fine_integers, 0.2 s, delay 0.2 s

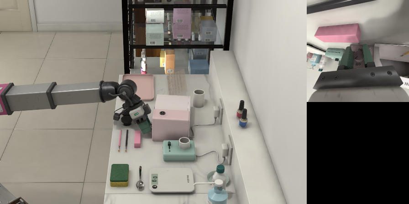R 747 560 41, 49 13 -86, -62 74 -24, 27. Camera 1889 -554 1145, -60 61 -52, 71 70 0
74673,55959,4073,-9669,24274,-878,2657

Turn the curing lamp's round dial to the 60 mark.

74666,55943,4026,-8726,25677,4393,30
